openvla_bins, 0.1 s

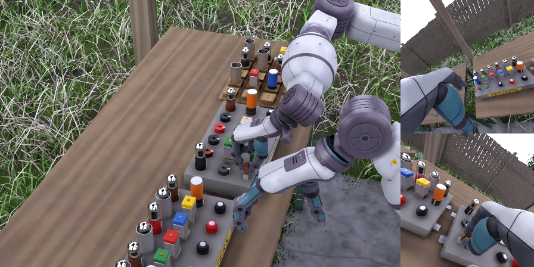R 128 86 1520, -2 79 61, -90 -28 32, 0, tips 22 45 153, 25 72 155, 9 56 79. L 149 154 1035, 2 79 61, 100 -2 -1, 119, tips 22 14 152, 30 -130 154, 6 -130 154. Base. Camera 1062, -2 -79 -61

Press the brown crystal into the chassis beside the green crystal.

128 128 128 128 128 128 1 128 128 128 128 128 128 128 128 128 128 128 128 128 128 128 255 128 128 128 128 128 128 128 128 128 128 128 128
